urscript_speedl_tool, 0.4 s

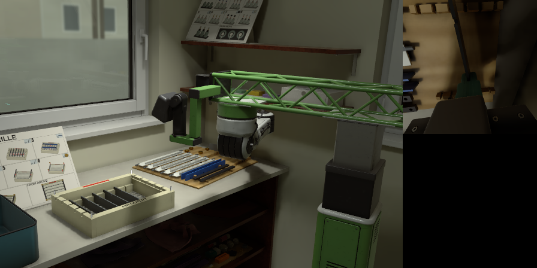R 196 618 2115, 5 100 6, 50 -7 86, 3. Base. Camera 678, 1 25 97, 100 -3 0

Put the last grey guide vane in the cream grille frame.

speedl(in_tool([0.065, -0.163, -0.027, 0.01, 0.00, -0.45]), a=5)
rq_move(254)
set_base([0.000, 0.000, 0.000])
